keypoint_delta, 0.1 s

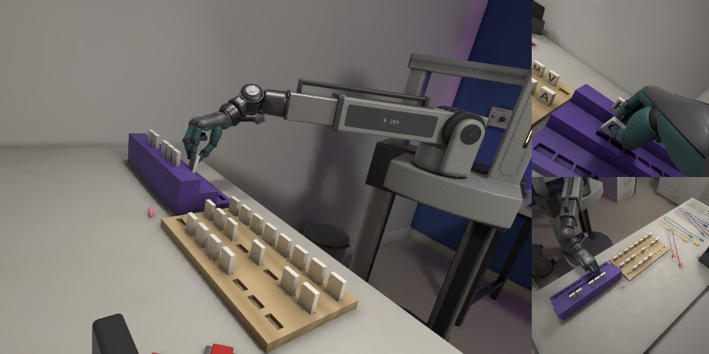R -135 272 851, -20 94 -29, -76 -33 -56, 5, tips 15 39 122, 24 60 122, 6 58 123, -8 29 64, -17 31 56. Base. Camera 1200, 6 33 94, 99 -17 0

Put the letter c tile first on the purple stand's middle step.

R501500500494498497502501503t501515494i499494498m499490496r500500499l500500501 B500500500
